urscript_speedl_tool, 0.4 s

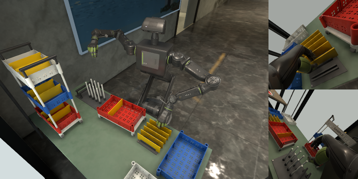R -360 600 1185, -3 92 -39, -7 -39 -92, 34, tips 15 22 124, 23 71 125, 6 72 125, -10 40 66, -21 39 60. L 175 934 684, -3 100 -4, 61 5 79, 8, tips 15 -35 124, 24 -58 126, 6 -57 125, -10 -41 66, -21 -39 59. Base. Camera 1002, -2 64 76, 100 2 0

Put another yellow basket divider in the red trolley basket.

speedl(in_tool([0.000, 0.000, 0.000, 0.00, 0.00, 0.00]), a=5) # right
rq_move(164) # right
set_thumb([0.000, 0.000, 0.000]) # right
set_index([0.000, 0.000, 0.000]) # right
set_middle([0.000, 0.000, 0.000]) # right
set_ring([0.000, 0.000, 0.000]) # right
set_little([0.000, 0.000, 0.000]) # right
speedl(in_tool([0.000, 0.000, 0.004, 0.00, 0.00, 0.00]), a=5) # left
rq_move(253) # left
set_thumb([0.000, -0.008, 0.001]) # left
set_index([0.000, 0.012, 0.000]) # left
set_middle([0.000, 0.010, 0.000]) # left
set_ring([0.000, 0.000, 0.000]) # left
set_little([0.000, 0.000, 0.000]) # left
set_base([0.000, 0.000, 0.000])
